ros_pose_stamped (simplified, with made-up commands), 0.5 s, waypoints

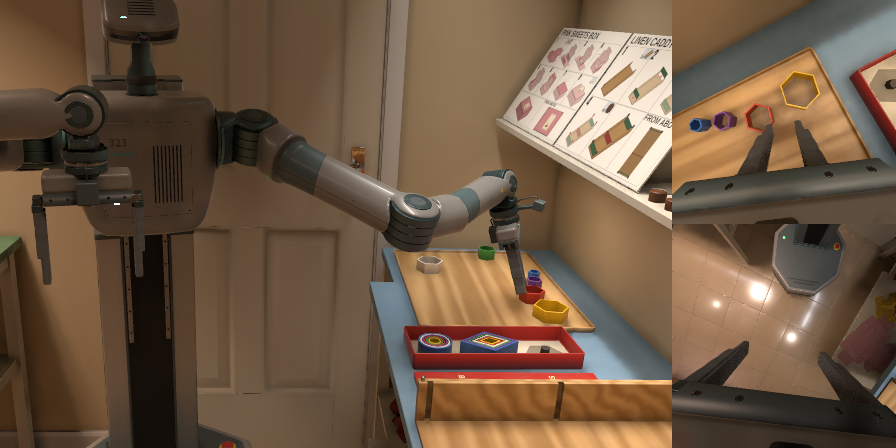R 510 -114 274, 0 0 -100, 0 100 0, 128. L 278 863 62, 15 26 -95, 83 -56 -2, 40. Base. Camera 1619 -95 694, -90 32 -30, 32 95 4
right_pose: {position: {x: 0.5097, y: -0.1142, z: 0.2742}, orientation: {x: 0.000, y: -1.000, z: 0.000, w: 0.001}}
right_gripper: {position: 0.1280}
left_pose: {position: {x: 0.2776, y: 0.8635, z: 0.0618}, orientation: {x: -0.874, y: -0.460, z: -0.131, w: 0.082}}
left_gripper: {position: 0.0402}
base: {forward: 0.0000, left: 0.0000, turn_left: 0.000}

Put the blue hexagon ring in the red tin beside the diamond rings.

right_pose: {position: {x: 0.5096, y: -0.1143, z: 0.2743}, orientation: {x: 0.000, y: -1.000, z: 0.000, w: 0.001}}
left_pose: {position: {x: 0.1433, y: 0.9974, z: 0.0639}, orientation: {x: -0.811, y: -0.524, z: -0.216, w: 0.142}}
